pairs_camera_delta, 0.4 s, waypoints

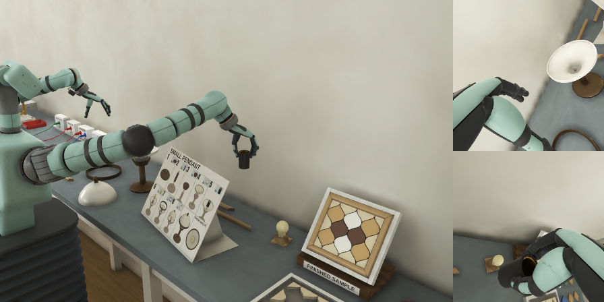R 60 10 1434, 0 94 34, 100 -2 7, 31, tips 12 18 104, 18 61 105, 3 62 105. L -587 -164 1925, 0 94 35, -95 12 -31, 81, tips 13 11 103, 18 -89 104, 3 -90 105. Base. Camera 845, 0 -94 -35

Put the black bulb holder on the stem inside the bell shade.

R: position x=-2 y=-2 z=+1 rotation rx=-0.1 ry=+0.0 rz=-0.1 grip=-15 thumb thumb_x=+1 thumb_y=+18 thumb_z=-4 index index_x=-1 index_y=-10 index_z=-2 middle middle_x=+1 middle_y=-8 middle_z=-2 | L: position x=-1 y=+0 z=+2 rotation rx=-0.1 ry=+0.0 rz=-0.1 thumb thumb_x=+0 thumb_y=+0 thumb_z=+0 index index_x=+0 index_y=+0 index_z=+0 middle middle_x=+0 middle_y=+0 middle_z=+0 | base forward=+15 left=+119 turn_left=+0.0
